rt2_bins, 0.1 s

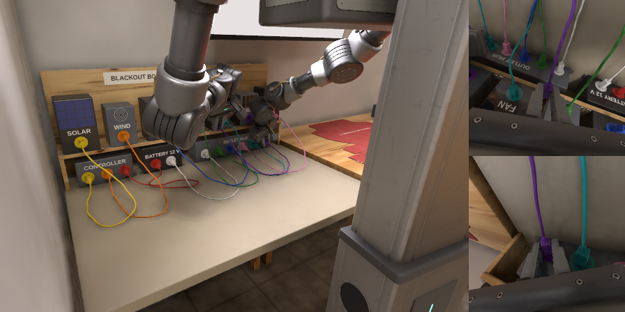R 632 -151 39, 46 -40 -79, -13 85 -51, 18. L 544 95 156, 55 -7 -84, -15 97 -18, 14. Base. Camera -355 434 437, 84 -38 -38, -40 -91 2

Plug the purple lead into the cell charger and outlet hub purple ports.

0 128 128 128 128 128 128 188 128 127 128 128 128 128 255 128 128 128
